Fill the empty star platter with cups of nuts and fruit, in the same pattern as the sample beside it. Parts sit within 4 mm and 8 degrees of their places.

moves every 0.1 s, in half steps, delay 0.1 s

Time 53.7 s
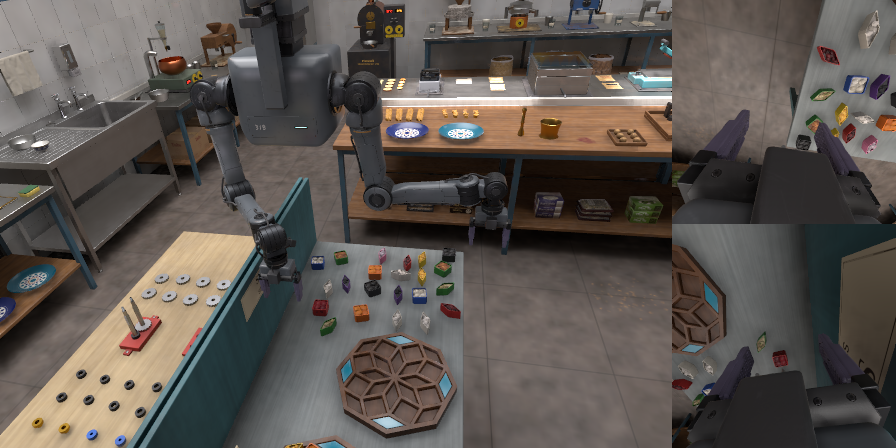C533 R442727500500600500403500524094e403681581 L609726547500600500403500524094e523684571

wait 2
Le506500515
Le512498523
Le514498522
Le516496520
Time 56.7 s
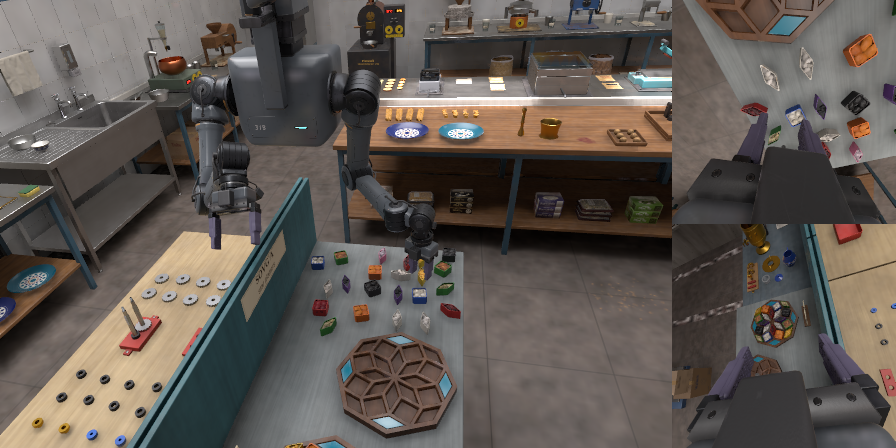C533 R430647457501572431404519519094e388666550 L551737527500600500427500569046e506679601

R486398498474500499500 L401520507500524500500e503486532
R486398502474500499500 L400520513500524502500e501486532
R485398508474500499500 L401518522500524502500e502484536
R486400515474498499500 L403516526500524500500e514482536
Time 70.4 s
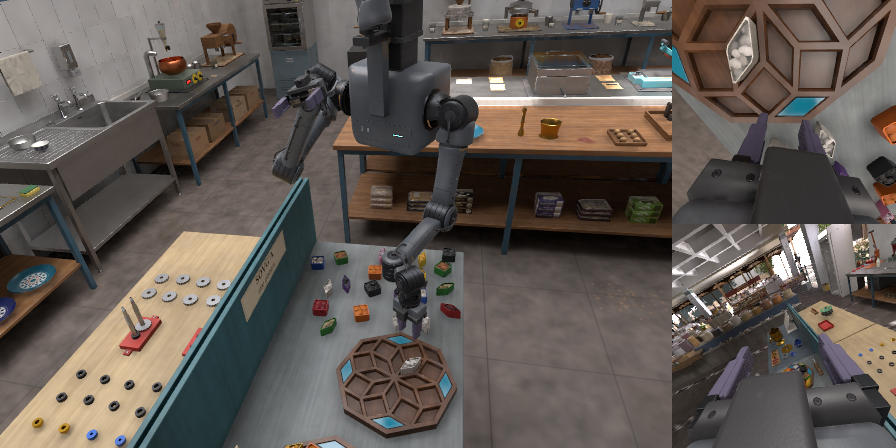C533 R465592526465508407410526536094e446667598 L538769497500600499430501572046e576707568

L519502605500476500500e576506562
L521500603500474500500e572498562
L523500603502474500500e570492564
L527500600502476500500e567488566
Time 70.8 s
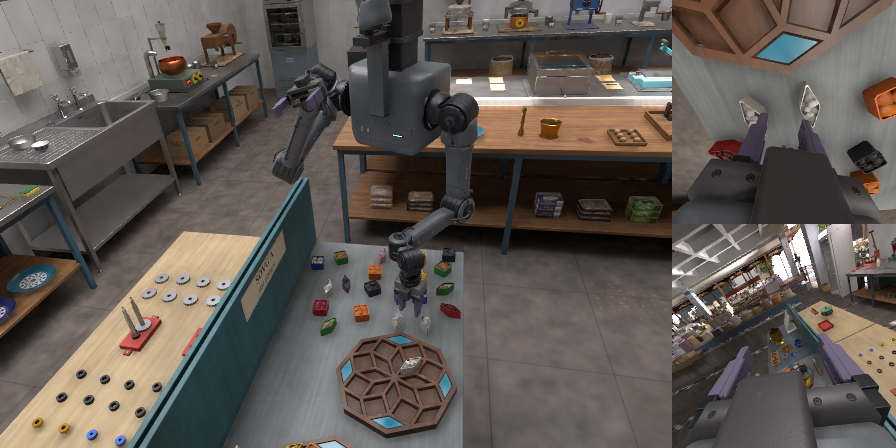C533 R465592526465508407410526536094e446667598 L542770521500600499418500557046e593709582

L529502600500476500500e563484567
R500500500 L531500600500474500500e557476569
L534500598500474500500e550470574
L536500598500476500500e543464583
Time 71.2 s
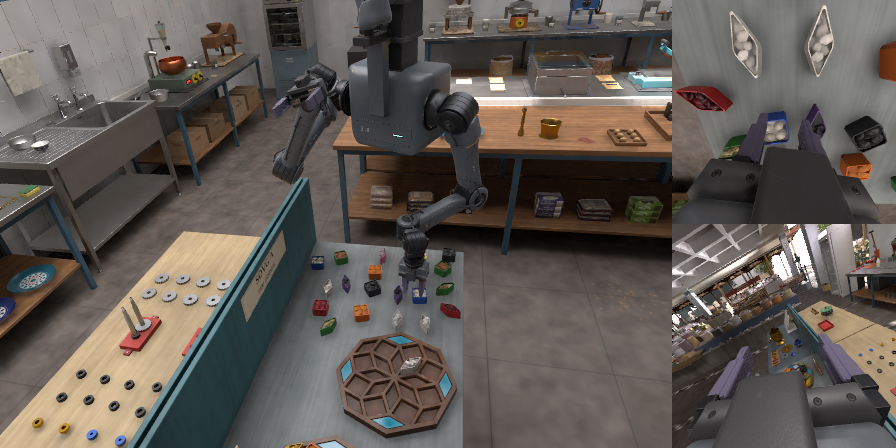C533 R465592526465508407410526536094e446667598 L549769543500600500408500540046e608705597

L538502599502476500500e525458601
L536504590500476500500
L535506582500478500500
L528508559500484500500e481440601
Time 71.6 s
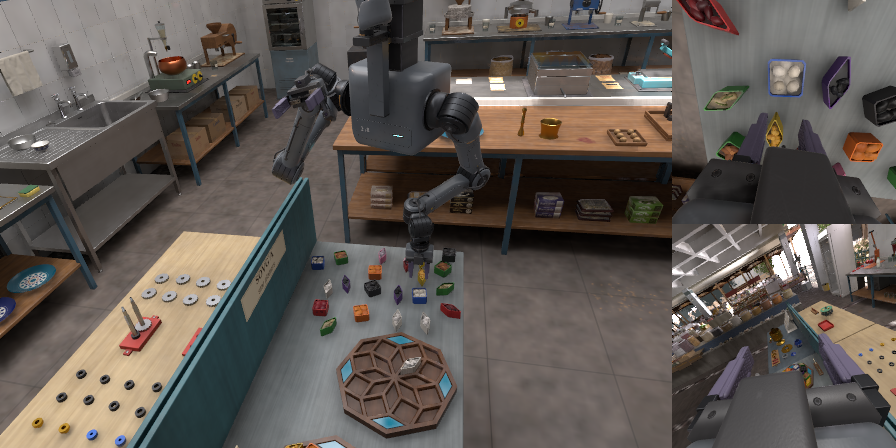C533 R465592526465508407410526536094e446667598 L557770565500600500402500521046e613695620

L518512534500490500500e499462550
L509512513e504480521
L502508504
L500504502
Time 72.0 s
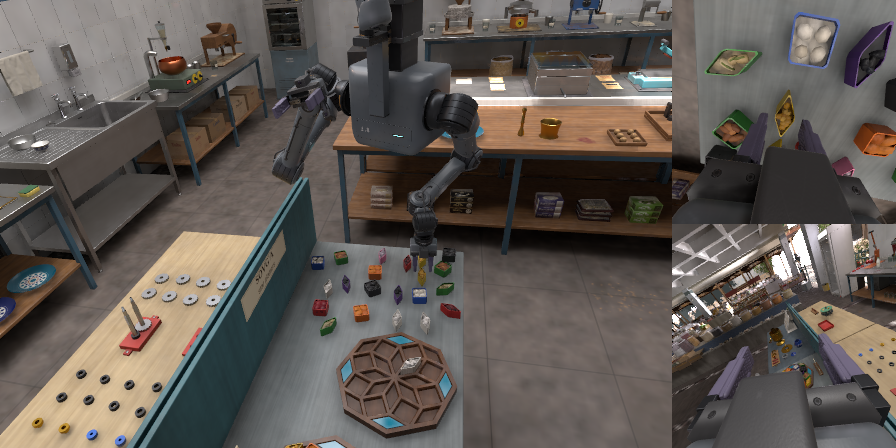C533 R465592526465508407410526536094e446667598 L561772574500600500401500513046e611686635

L500502500
hold
hold
L500514500e504502496
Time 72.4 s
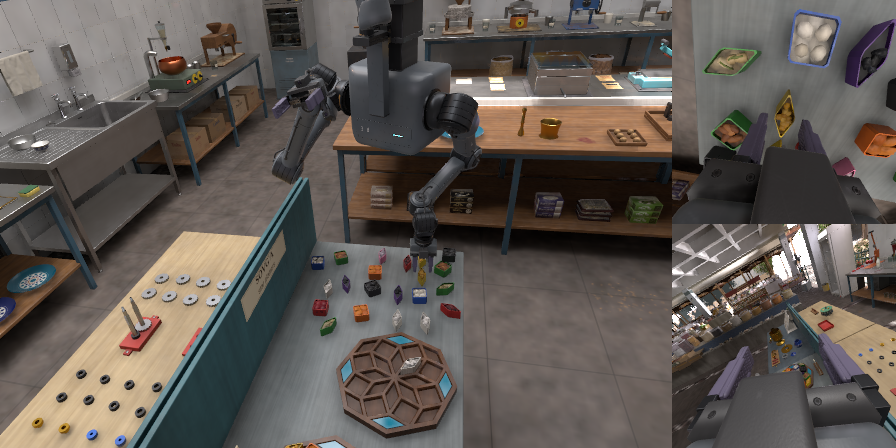C533 R465592526465508407410526536094e446667599 L561773574500600500401500513046e611685635

L500526500500502500500e504502496
L500530500e494500501
L498530500e494500501
L500522500e502502496
